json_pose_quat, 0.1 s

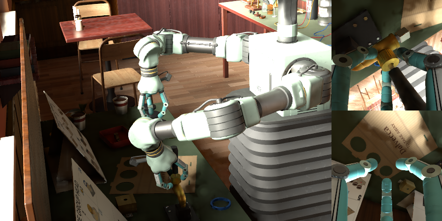R 456 -185 230, 0 0 -100, -2 100 0, 36, tips 0 -26 146, 22 13 147, -22 13 146. L 461 103 121, -40 -29 -87, 16 -96 25, 37, tips 0 27 147, 22 -13 147, -24 -14 147. Base. Camera 787 1545 952, -20 -91 -37, -97 24 -7
{"right": {"position": [0.456, -0.185, 0.230], "rotation": [0.002, 0.009, -1.000, 0.000], "gripper": 0.036, "thumb": [0.000, -0.026, 0.146], "index": [0.022, 0.013, 0.147], "middle": [-0.022, 0.013, 0.146]}, "left": {"position": [0.461, 0.103, 0.121], "rotation": [0.140, 0.965, 0.052, -0.216], "gripper": 0.037, "thumb": [0.000, 0.027, 0.147], "index": [0.022, -0.013, 0.147], "middle": [-0.024, -0.014, 0.147]}, "base": [0.000, 0.000, 0.000]}

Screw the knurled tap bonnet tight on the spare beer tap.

{"right": {"middle": [-0.023, 0.013, 0.146]}, "left": {"gripper": 0.029, "thumb": [0.000, 0.021, 0.147], "index": [0.018, -0.011, 0.147], "middle": [-0.019, -0.011, 0.147]}}
